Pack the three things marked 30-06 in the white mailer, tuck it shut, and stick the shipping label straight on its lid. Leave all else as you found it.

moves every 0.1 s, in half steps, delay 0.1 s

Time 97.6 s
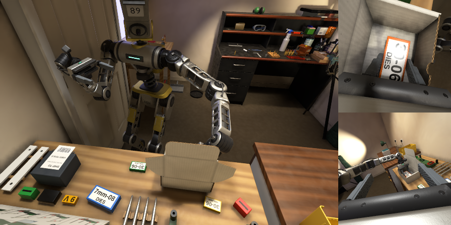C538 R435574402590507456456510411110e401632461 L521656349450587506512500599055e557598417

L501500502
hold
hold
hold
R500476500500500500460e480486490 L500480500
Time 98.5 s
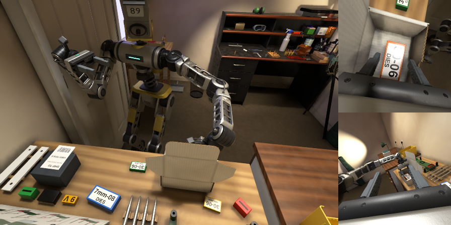C538 R435563402590507456456510411063e395624456 L521643350451587506512500599069e559594418

L462426532501512504500
L443446551502520506500
L430462564502524509495
L428470570502526509500
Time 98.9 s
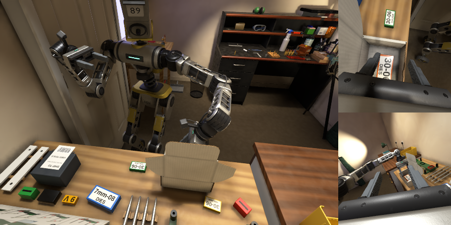C538 R435561402590507456456510411063e395623455 L511632357449585512523500597069e561592419

L430470574503526508500
L433472577505526506500
L438474580505526506500
L441474583503526508500
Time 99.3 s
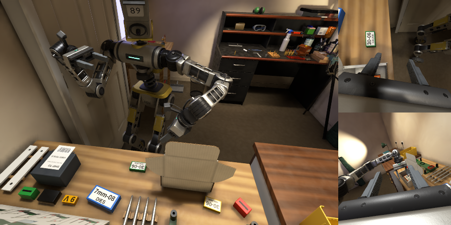C538 R435561402590507456456510411063e395623455 L495625375448582525543500590064e563591421

L445474583503524508500
L457480568504520505500
L471486550504516502500
L482492526
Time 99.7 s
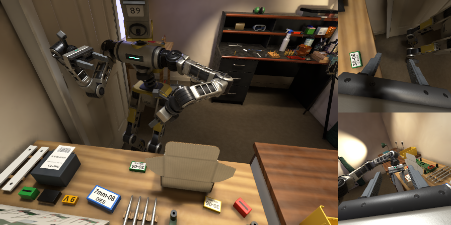C538 R435561402590507456456510411063e395623455 L486621390450580534556500583064e563591421

L493496508501502502500
L500500500
hold
hold
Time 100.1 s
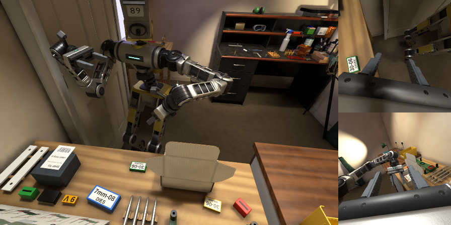C538 R435561402590507456456510411063e395623455 L485620391450579535557500582064e563591421

hold
B500500502
B500500507
B500500515
R500500500 B500500523
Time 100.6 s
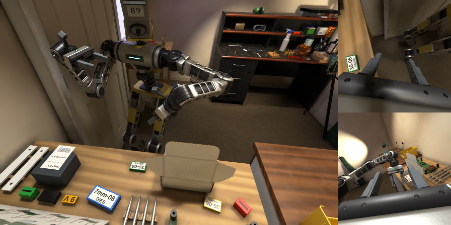C538 R436561402590507458457510410063e395623455 L486620391449579534555499583064e564591422

B500500531
B500500539
R502500499 L503500500 B500500547
B500500553
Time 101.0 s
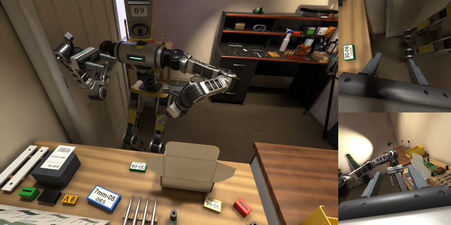C538 R447561400594507467466510406063e400623449 L498620394446579529547499588064e571591431

B500500559
B500500565
R501500502 B500500570
B500500574
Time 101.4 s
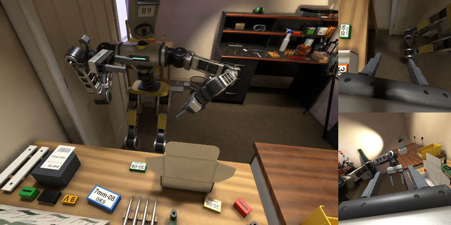C538 R469561399599507487486510401063e415623436 L520620404441579517528500596064e585591457

B500500578
B500500581
L501500502 B500500583
B500500584
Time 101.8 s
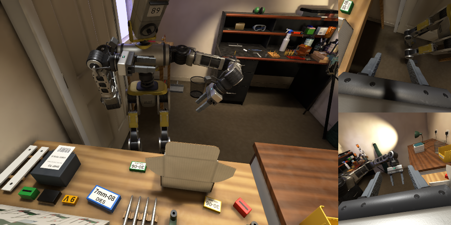C538 R494561403599507511510510401063e432623427 L543620420439579503504500600064e593591488

R500500500 B500500585
B500500585
B500500584
B500500582
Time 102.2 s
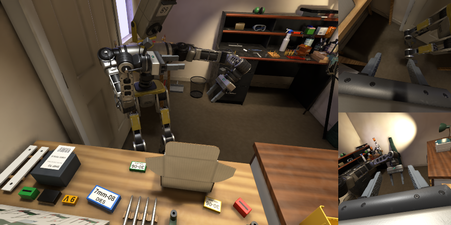C538 R519561414593507535534510407063e453623422 L562620443440579487479500598064e593591521

B500500580
B500500576
B500500572
B500500568
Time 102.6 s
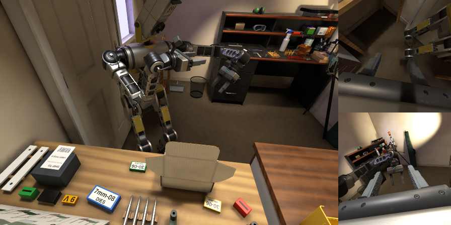C538 R538561429583507555555510417063e472623422 L573620467444579474457500590064e587591550

B500500563
B500500556
L499500498 B500500549
R499500498 B500500543
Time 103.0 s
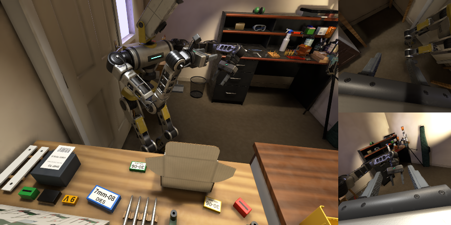C538 R549561442574507567567510426063e484623424 L578620484449579466444500583064e579591566

L500500497 B500500536
B500500528
R499500498 B500500520
B500500512
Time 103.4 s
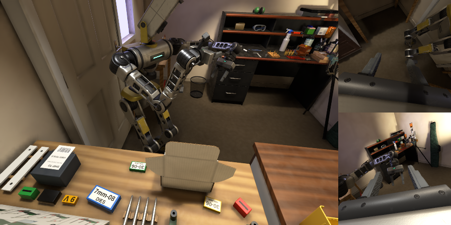C538 R555561451566507575574510434063e494623427 L580620496453579461436500576064e571591580

R499500498 L499500498 B501500504
B508500500
R500500497 B519500499
B531500500
